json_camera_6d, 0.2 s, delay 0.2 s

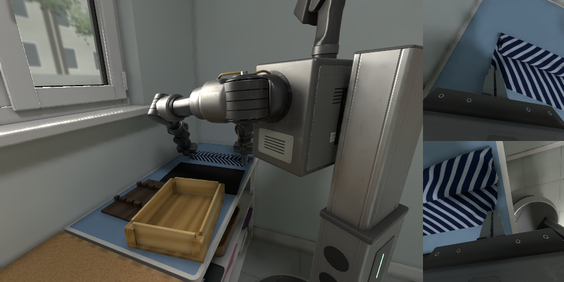R 186 122 1083, 9 89 45, 92 9 -37, 2. L -126 91 1201, 16 54 83, 98 4 -21, 2. Base. Camera 456, -2 -96 -29
{"right": {"position": [0.186, 0.122, 1.083], "rotation": [0.374, -0.446, 0.813, 0.923, 0.094, -0.373], "gripper": 0.002}, "left": {"position": [-0.126, 0.091, 1.201], "rotation": [0.149, -0.842, 0.519, 0.976, 0.042, -0.213], "gripper": 0.002}, "base": [0.000, 0.000, 0.000]}

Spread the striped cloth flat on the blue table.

{"right": {"position": [0.196, 0.032, 1.086], "rotation": [0.357, -0.563, 0.745, 0.924, 0.095, -0.371], "gripper": 0.000}, "left": {"position": [-0.115, 0.002, 1.203], "rotation": [0.052, -0.902, 0.429, 0.996, 0.013, -0.094], "gripper": 0.000}, "base": [0.000, 0.000, 0.000]}
